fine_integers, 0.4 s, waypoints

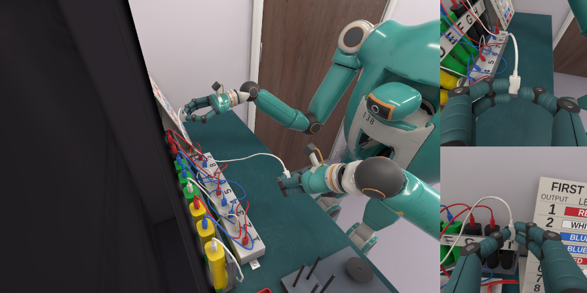R 609 -378 227, 98 -12 -16, -9 -98 17, 4, tips 0 -13 144, 12 9 146, -12 8 146. L 476 -23 170, 10 -73 -68, -99 -9 -5, 10, tips 0 15 129, 12 -13 131, -12 -11 130. Base. Camera 808 253 633, -34 -68 -65, -88 47 -4
60868,-37798,22659,22576,595,19003,446,0,-1295,14384,1152,872,14602,-1151,849,14612,47605,-2288,17021,18193,-17016,8497,969,0,1463,12922,1152,-1307,13050,-1151,-1126,13017,0,0,0

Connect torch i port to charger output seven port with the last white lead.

67325,-38459,21249,20862,-2616,20589,0,0,1406,12809,1152,-1296,13434,-1152,-1326,13462,47234,-2296,17117,17573,-16123,9476,0,0,583,12447,1151,-424,12571,-1152,-493,12667,-101,-93,5
